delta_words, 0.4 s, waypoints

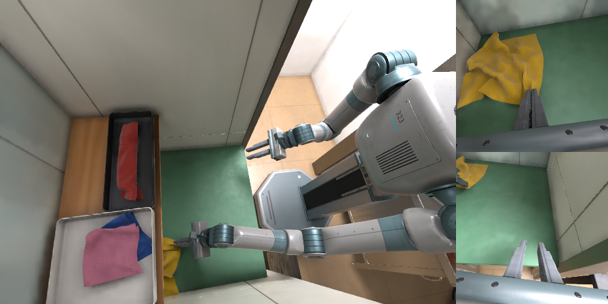R 205 917 399, -67 74 -4, -5 0 100, 26. L -91 1026 24, -67 74 -9, -13 0 99, 2. Base. Camera 1850, 11 91 40, 99 -12 0

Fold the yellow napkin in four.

R right 1 L right 38 up 6 away 59 cw 3 open 1 B500500500
